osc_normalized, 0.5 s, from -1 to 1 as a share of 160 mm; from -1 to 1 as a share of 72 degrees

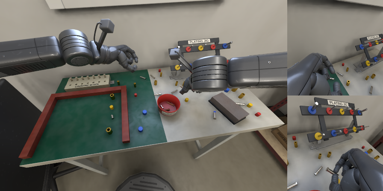R 499 -115 59, 18 24 -95, 79 -62 -1, 0, tips 17 37 105, 19 54 107, 7 44 64, -10 41 57, -22 41 52. L 542 86 138, 8 -68 -73, -100 -5 -6, 11, tips 17 -28 106, 18 -66 108, 6 -44 74, -10 -40 66, -21 -39 60. Base. Camera 161 11 407, 64 9 -76, 12 -99 -2

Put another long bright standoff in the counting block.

[0.146, 0.767, 0.248, 0.324, -0.124, 0.398, 0.99, 0.000, 0.000, 0.000, 0.000, 0.000, 0.000, 0.000, 0.006, -0.006, -0.004, 0.015, -0.008, -0.002, 0.006, -0.013, 0.001, -0.001, 0.000, 0.000, 0.000, 0.000, 0.76, 0.000, 0.000, 0.000, 0.000, 0.000, 0.000, 0.000, 0.000, 0.000, 0.000, 0.000, 0.000, 0.000, 0.000, 0.000, 0.000, 0.000, 0.000]
